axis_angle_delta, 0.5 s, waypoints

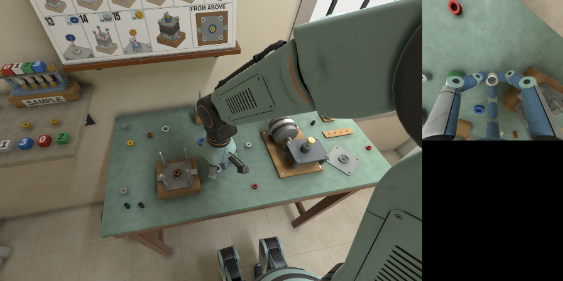R 329 121 36, 0 0 -100, 1 100 0, 22, tips 0 -19 147, 16 9 147, -17 10 146. Base. Camera 55 196 571, 57 -12 -81, -20 -98 0

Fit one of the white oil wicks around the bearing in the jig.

position: 0.0 4.9 9.1; rotation: -0.06 -0.01 -1.00 26.0; gripper: 0.7; thumb: 0.0 0.2 -0.1; index: -0.3 -0.1 0.0; middle: 0.3 -0.1 -0.1
